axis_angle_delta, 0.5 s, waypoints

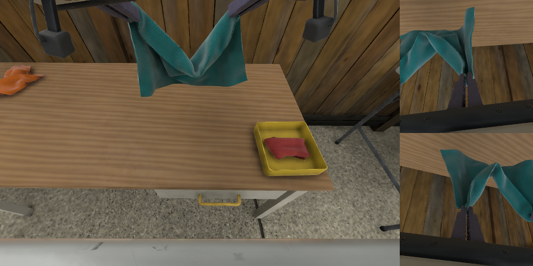R 579 -79 1202, 76 31 -58, -29 95 12, 5. L 552 144 1203, 81 -10 -57, 4 99 -12, 6. Base. Head 0 55. Camera 144 0 1351, 58 0 -82, 0 -100 0

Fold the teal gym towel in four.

right position: -0.1 0.1 0.1; rotation: 0.02 -0.89 0.46 0.2; gripper: 0.4
left position: -0.1 0.0 0.1; rotation: -0.05 -0.77 0.64 0.1; gripper: 0.4
